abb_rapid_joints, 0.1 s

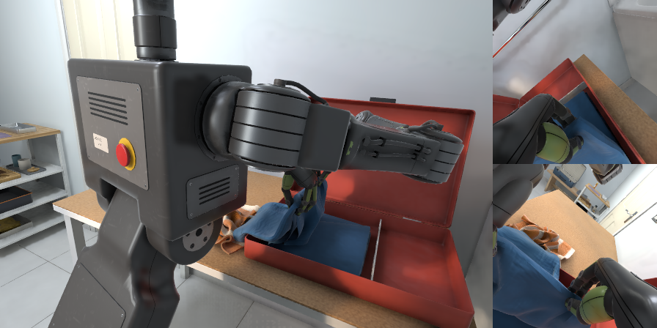R joints 77 30 -81 73 114 -70 -65, 518 -69 167, -1 5 -100, -18 98 5, 3, tips 17 40 124, 21 59 127, 4 57 126, -12 50 122, -27 51 110. L joints 73 15 -87 112 63 -63 20, 335 -107 157, -1 5 -100, -21 98 5, 4, tips 14 -38 123, 20 -56 126, 4 -57 125, -13 -55 121, -28 -53 110. Torso joints 468. Base. Camera -256 -432 501, 73 61 -33, 65 -76 4
T_ROB_R: MoveAbsJ [77.2,29.7,-80.7,72.5,114.0,-69.9,-65.4], vmax, fine, tool0;
T_ROB_R: g_MoveTo 2.7;
T_ROB_R: Set_thumb [16.8,40.4,123.5];
T_ROB_R: Set_index [21.1,59.0,126.5];
T_ROB_R: Set_middle [3.6,57.2,125.9];
T_ROB_R: Set_ring [-12.2,50.0,122.0];
T_ROB_R: Set_little [-27.0,51.4,109.6];
T_ROB_L: MoveAbsJ [73.2,15.0,-86.5,112.3,63.2,-62.8,20.4], vmax, fine, tool0;
T_ROB_L: g_MoveTo 3.5;
T_ROB_L: Set_thumb [13.5,-38.4,122.9];
T_ROB_L: Set_index [19.5,-56.3,125.8];
T_ROB_L: Set_middle [4.4,-57.5,125.0];
T_ROB_L: Set_ring [-12.7,-54.5,120.9];
T_ROB_L: Set_little [-28.2,-53.2,109.8];
Set_torso [467.6];
Set_base [0.0,0.0,0.0];

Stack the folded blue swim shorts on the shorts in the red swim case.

T_ROB_R: MoveAbsJ [76.2,31.5,-82.4,70.6,115.8,-68.9,-70.6], vmax, fine, tool0;
T_ROB_R: g_MoveTo 0.0;
T_ROB_R: Set_thumb [18.5,66.6,111.2];
T_ROB_R: Set_index [19.6,39.5,118.4];
T_ROB_R: Set_middle [4.4,46.7,120.9];
T_ROB_R: Set_ring [-12.0,49.3,121.7];
T_ROB_R: Set_little [-27.1,51.3,109.6];
T_ROB_L: MoveAbsJ [71.7,10.9,-88.1,107.6,60.8,-61.9,20.7], vmax, fine, tool0;
T_ROB_L: g_MoveTo 0.0;
T_ROB_L: Set_thumb [18.1,-64.3,111.0];
T_ROB_L: Set_index [20.2,-39.5,118.6];
T_ROB_L: Set_middle [4.9,-50.1,121.6];
T_ROB_L: Set_ring [-12.2,-52.0,119.7];
T_ROB_L: Set_little [-27.6,-52.5,109.6];
Set_torso [465.8];
